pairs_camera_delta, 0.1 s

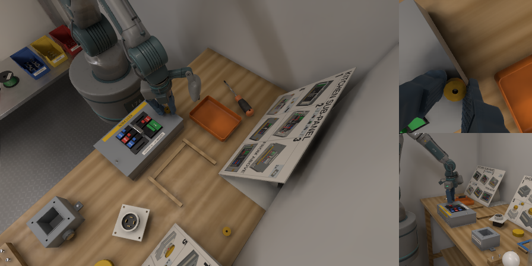R -101 -84 751, 11 44 89, 99 -13 -6, 25. Base. Camera 713, -1 -45 -89

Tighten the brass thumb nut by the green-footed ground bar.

position x=-1 y=+4 z=-2 rotation rx=+0.1 ry=+12.9 rz=+25.4 grip=-24 | base forward=+0 left=+0 turn_left=+0.0
